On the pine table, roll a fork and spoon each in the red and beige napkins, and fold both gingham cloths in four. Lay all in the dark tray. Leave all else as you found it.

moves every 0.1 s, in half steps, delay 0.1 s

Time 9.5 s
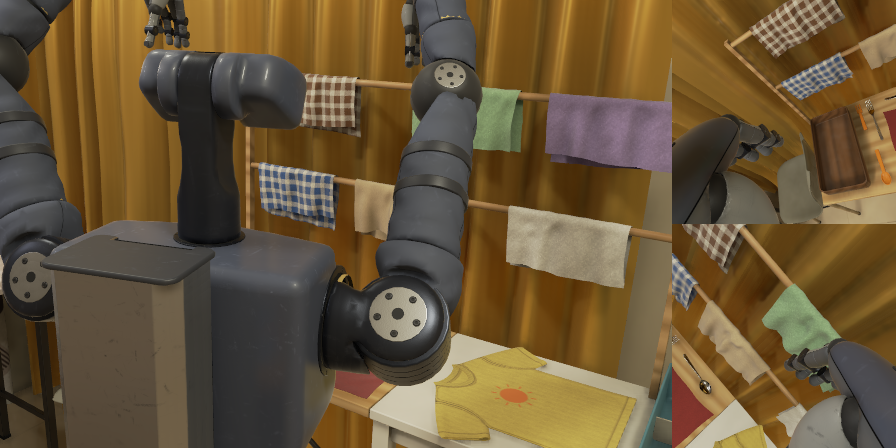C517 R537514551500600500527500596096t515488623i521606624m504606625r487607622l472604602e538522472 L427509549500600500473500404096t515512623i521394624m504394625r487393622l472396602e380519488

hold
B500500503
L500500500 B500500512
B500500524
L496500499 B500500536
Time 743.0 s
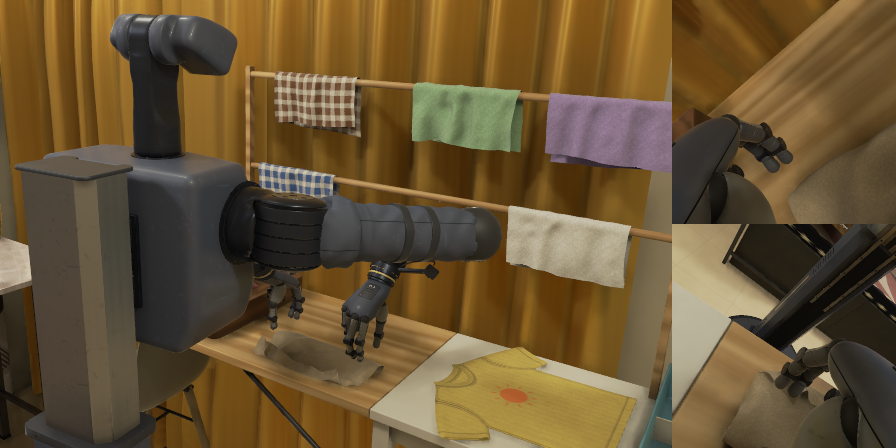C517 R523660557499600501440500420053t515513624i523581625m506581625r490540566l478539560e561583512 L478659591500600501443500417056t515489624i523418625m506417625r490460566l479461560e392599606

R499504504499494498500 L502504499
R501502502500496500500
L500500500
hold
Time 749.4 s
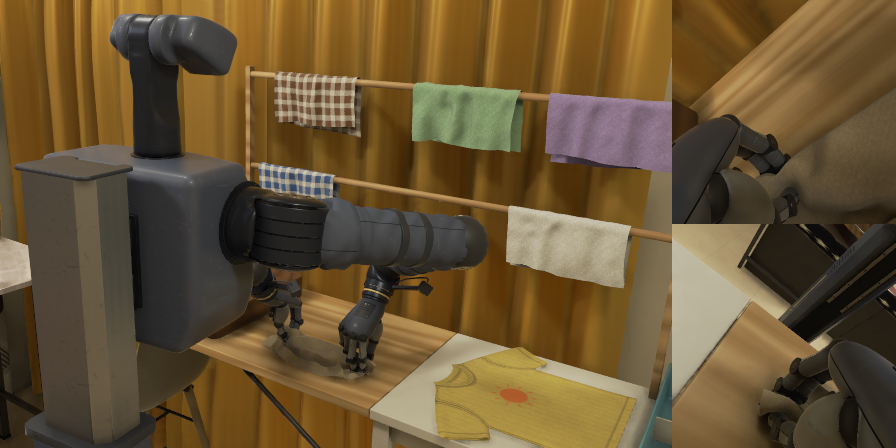C517 R522670559500600500445500417001t516543621i523559624m506559623r490540561l479540555e557588517 L479670590501600501444502417000t516456621i523442624m506442622r490460562l479461556e393605604

R497502503t501508498m500496499l500500498 L503500497t501493498i499505499m500504500r500499497l500499498
Rt501508497i500495499m500495499r500501497l500501498 L503502497i499506498m500504499l500499498
R497504503t501509497 L504502499r500499498l500499498
Ri499494498l500501499 L504502499t501491497i499507498m500505498l500499498
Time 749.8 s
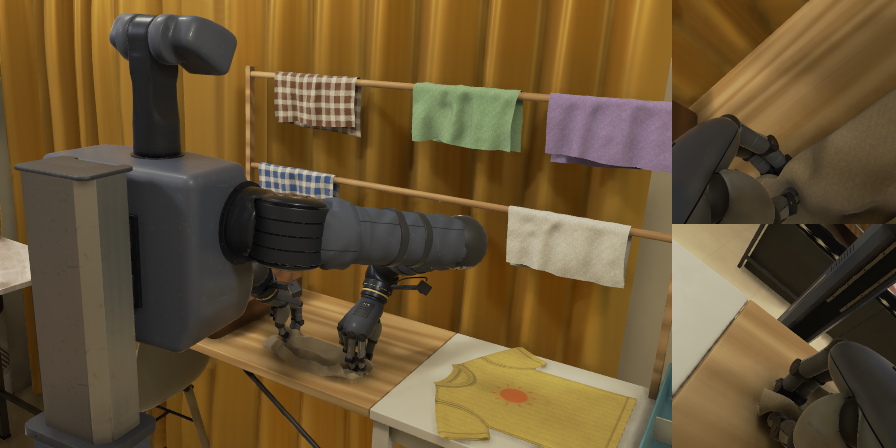C517 R521670559500600500445500417000t516543621i523558624m506558623r490540558l479540553e557588517 L480670589501600502444502417000t516457621i523442624m506443623r490460558l479460553e394605604

Rt500510496i499493498m500495498r500501499l500501499 Lr499499499
Rm500494498 Ll500499499
Rr499501499l500501499 Lr499499499
Rr499501499 Lt501490496i499507498m499505498r500499499
Rt500511496r499502499 Lr500498499
hold
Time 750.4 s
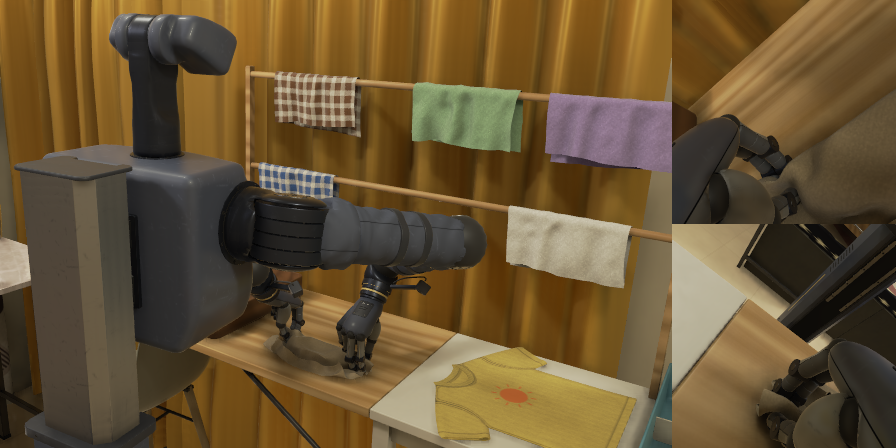C517 R521670559500600500445500417000t517542622i524558624m506557624r490542556l478542551e557588518 L480670589501600502444502417000t516457622i523443624m506443623r490458556l478458551e395606603

Lm500505498
Ri498493498
Rm499494497 Li499507498
hold
R501504502
R501502502 L500502500i499508497
R499500502 L500498500t501489496
R498496501 L502494499
R498492501 L502490501498498501500m500505498
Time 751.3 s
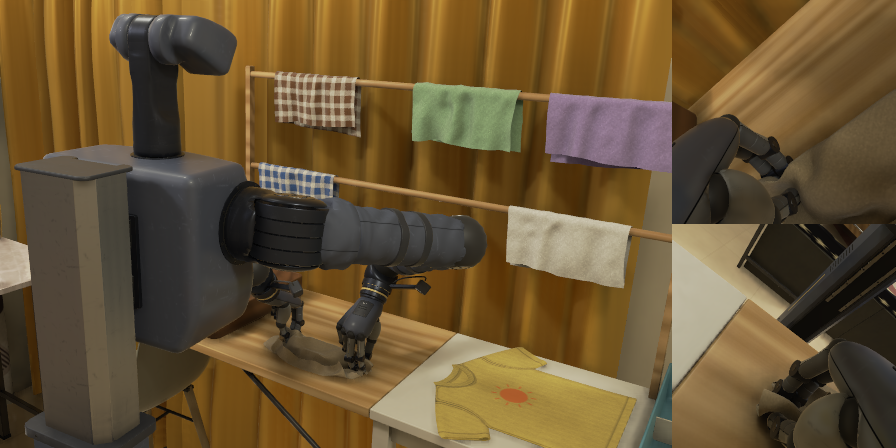C517 R521670559500600500445500417000t516542622i523558625m506557624r490543556l478542551e557588518 L480670589501600501444502417000t516457622i524443625m506444623r490457556l478458551e395605604

R500486500 L500486500
R498484501 L500486500499500502500
R498486501 L500486500
R498486501 L502486499
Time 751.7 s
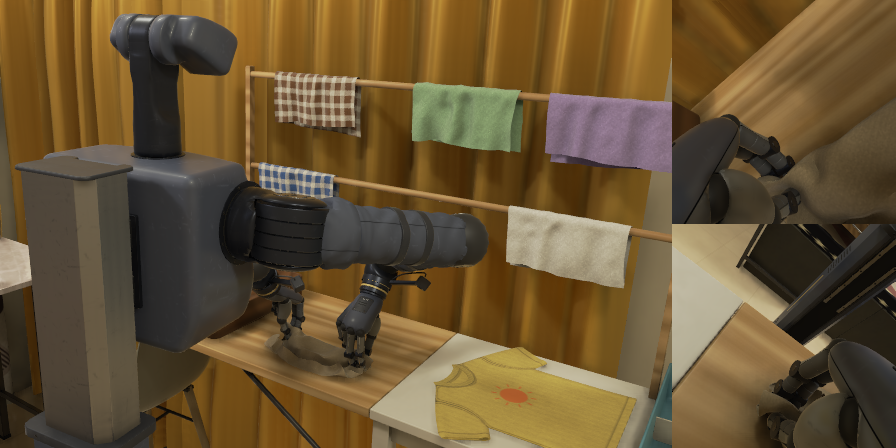C517 R520667560500600500445500417000t516542622i523558625m506557624r490543556l478542551e557587517 L480667589500600500445500417000t517457622i524443625m506445623r490457556l478458551e395604604

R501484502 L500484500
R501480502 L500482500
R499478502 L501478502e502484506
R499478502 L502476501e502480508
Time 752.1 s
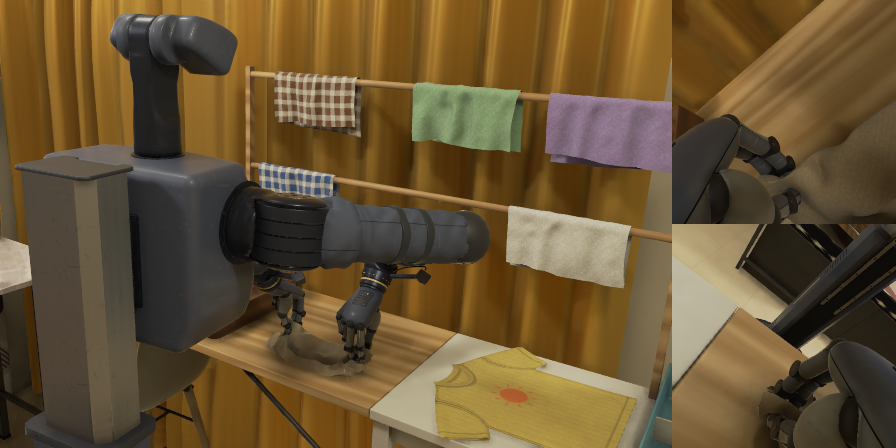C517 R520664560500600500444500417000t516542622i523558625m506557624r490543556l478542551e558585517 L481664589500600500445500417000t517457622i524443625m506445623r490457556l478458551e395603605

R501476502 L502476501
R501476502e502480501 L502476501
R501476502e502484499 L501476502t500489495
R501478502e501488502 L501478502
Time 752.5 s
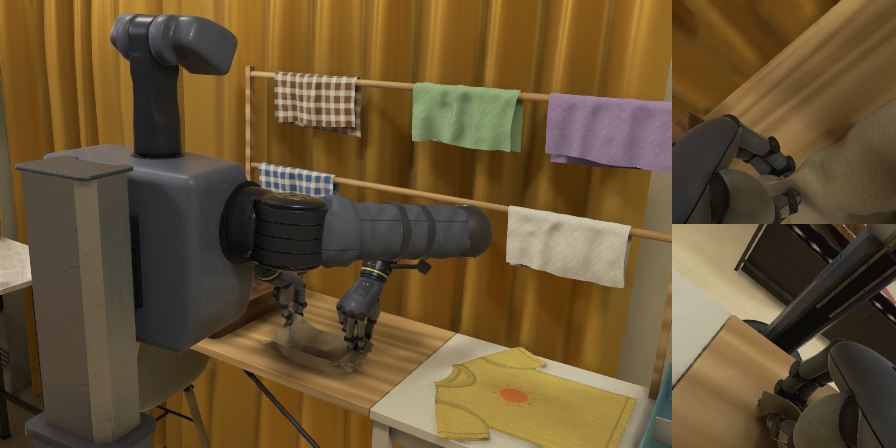C517 R520659561500600500445500417000t516542622i523558625m506557624r490543556l478542551e558582517 L481658589500600500444500417000t517457622i524443625m506445623r490457556l478458551e396599606

R501480502e501490502 L502480501
R501482502 L502484501
R501488502 L502486501t500489496
R501494502 L500492500
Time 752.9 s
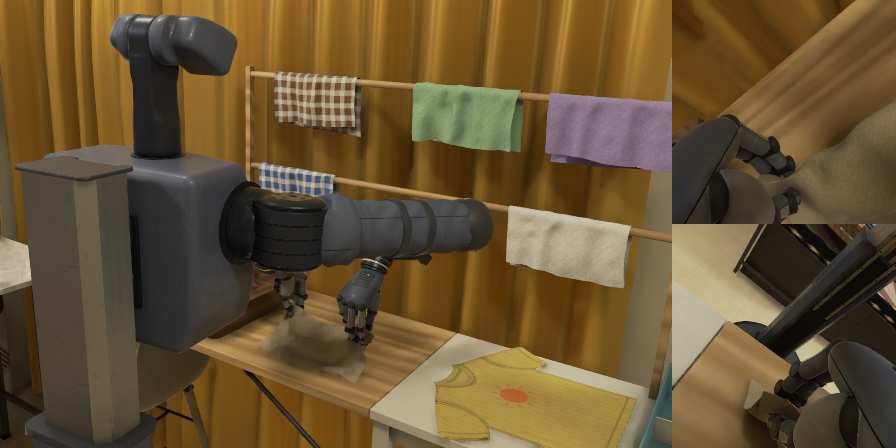C517 R521654561500600500445500417000t516542622i523558625m506557624r490543556l478542551e559580517 L482654590500600500445500417000t517457622i524443625m506445623r490457556l478458551e396597606

R501496502 L500496500
hold
Lt500488495
hold
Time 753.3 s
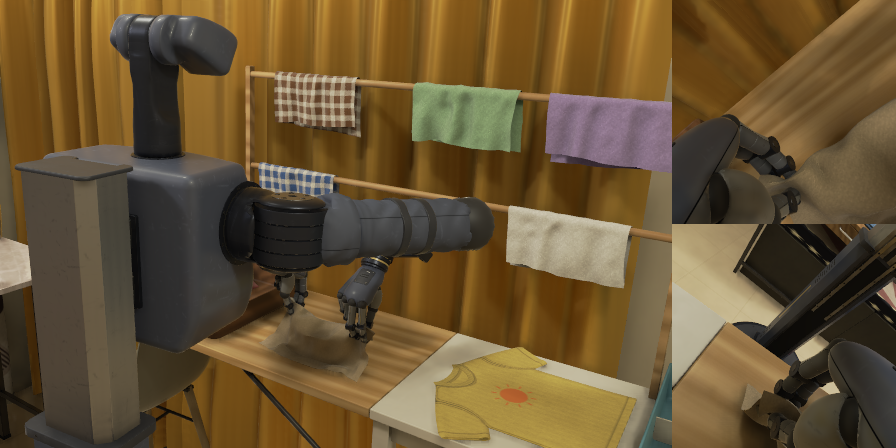C517 R521653561500600500445500417000t516542622i523558625m506557624r490543556l478542551e559579517 L482653590500600500445500417000t517457622i524443625m506445623r490457556l478458551e396597607

hold
R498496499500502500500 L499496502500502500500i498509497
R496492501500506500500 L500492506500506500500
R494486502500510500500 L502486512500510500500
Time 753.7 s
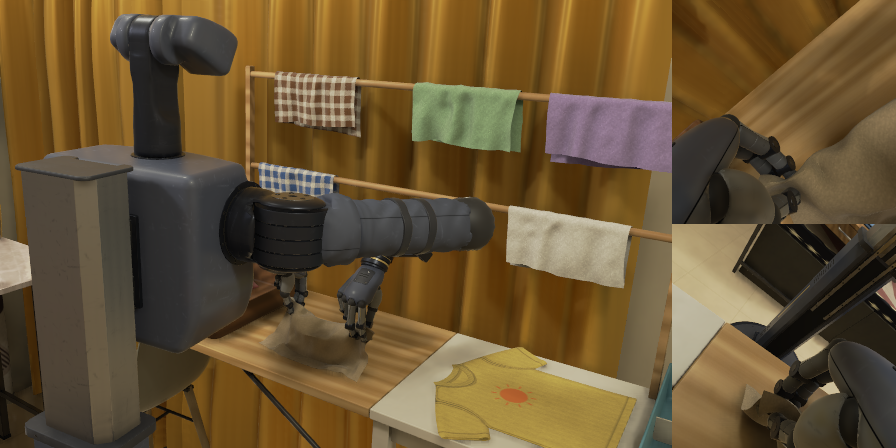C517 R520653561500600500444500417000t516542622i523558625m506557624r490543556l478542551e559579517 L482652590500600500444500417000t517457622i524443625m506445623r490457556l478458551e396596607

R490482503500514500500 L503482516501512502500m500504498
R489480503500516500500 L502480520502516501500
R489480503500516500500 L503478522502518501500
R487480504500516500500 L503478522501516502500
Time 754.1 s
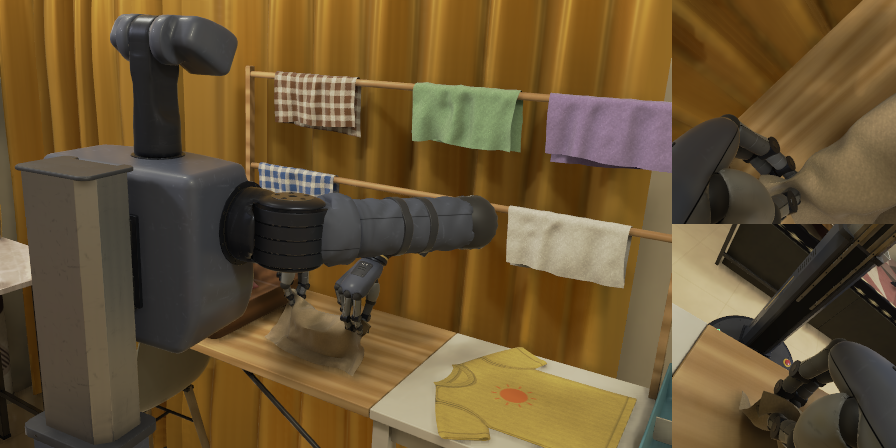C517 R519649562500600500435500424000t516542622i523558625m506557624r490543556l478542551e560578515 L482648594499600501435500424000t517457622i524443625m506445623r490457556l478458551e393593608

R487480506500516500500 L503482522501516502500
R487482506500516500500 L504484522502516501500
R487486504500516500500 L504486522502516501500
R485488505501516502500 L504488522502516501500e489480503
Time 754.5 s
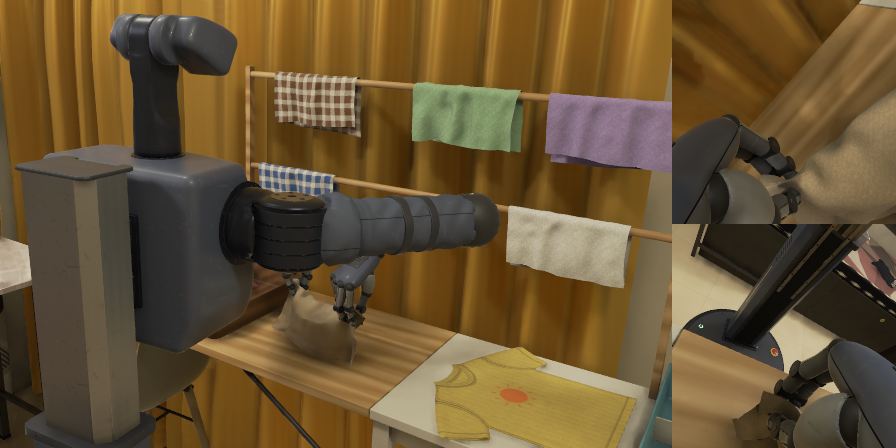C517 R515645563500600500426500433000t516542622i523558625m506557624r490543556l478542551e560577514 L483645599497600503426500433000t517457622i524443625m506445623r490457556l478458551e390589609

R483488507501516502500 L503486522502516501500e490480503
R483488507500516500500 L503488522502516501500e490482503
R481488508500516500500 L504488522502516501500
R481488508500516500500 L505488524502516501500
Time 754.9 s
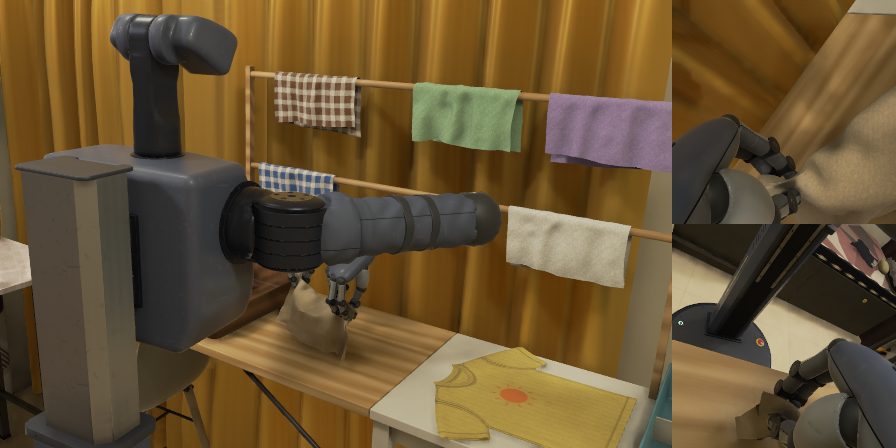C517 R512642565500600500418500442000t516542622i523558625m506557624r490543556l478542551e561576513 L484642604496600505418500443000t517457622i524443625m506446623r490457556l478458551e388585610

R481490506500516500500e500490500 L505490524502516501500e494494500
R481490506500516500500 L507490523502516501500e494488502
R480490508500518500500 L506490519502516499500
R480490510501518502500 L506490519502516499500
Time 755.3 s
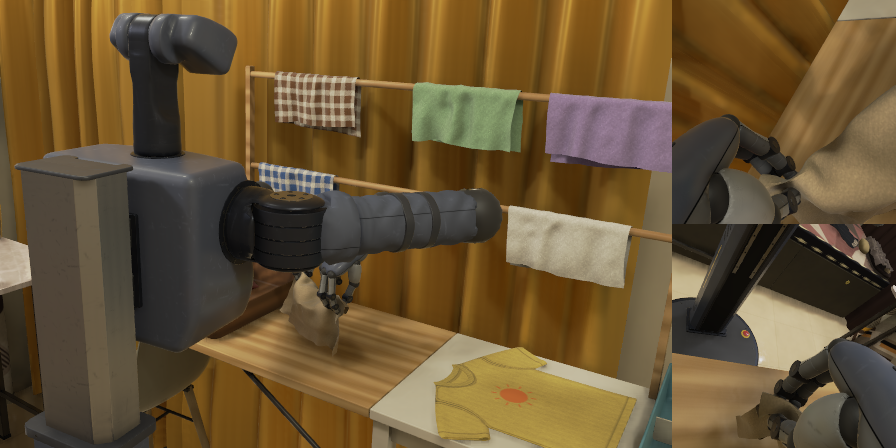C517 R508640566500600500412500453000t516542622i523558625m506557624r490543556l478542551e561575513 L485640609496600508412500453000t517457622i524443625m506446623r490457556l478458551e386582610

R480490508501518502500 L508490520502518501500
R481494506500518500500 L508492520502518501500
R481494508502518499500e501488502 L508492519502518501500
R480492510502518499500e499488502 L508494519502518499500
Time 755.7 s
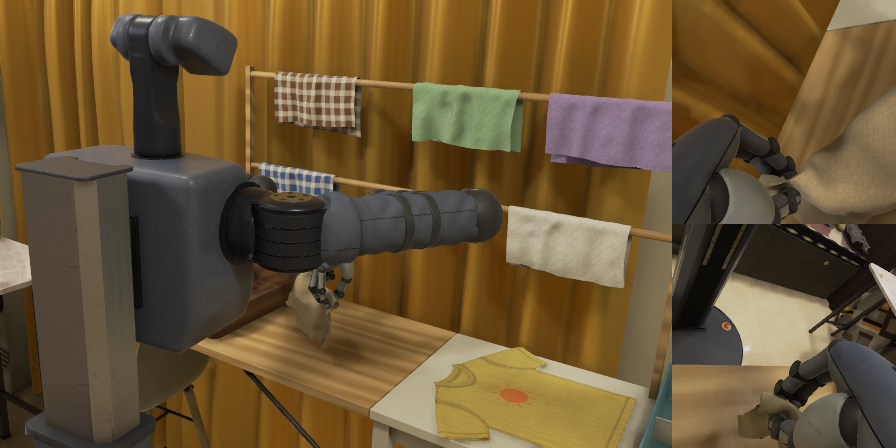C517 R503638568500600500406500466000t516542622i523558625m506557624r490543556l478542551e561574513 L487638614496599510406500466000t517457622i524443625m506446623r490457556l478458551e386580610

R478492509500518500500 L507494517502518499500
R478494509500518500500 L505494517502518501500
R478494511500518500500 L507492517504518501500
R479492513501518502500 L507492517504518499500
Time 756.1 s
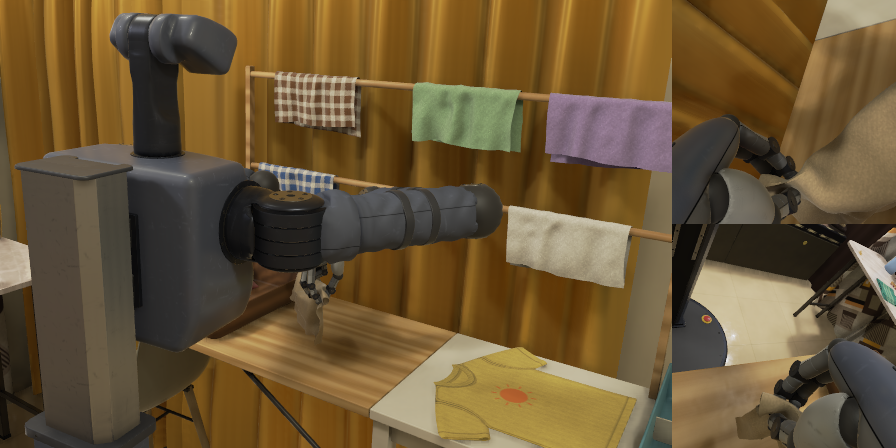C517 R498637571500600500402500480000t516542622i523558625m506557624r490543556l478542551e561573513 L488636618497599512402500479000t517457622i524443625m506446623r490457556l478458551e386578610

R476492511501518502500 L507494515502518499500
R476494511500518500500 L507494515502518501500
R477494513500518500500 L507494515504518501500
R477496515502518499500 L507494515504518499500
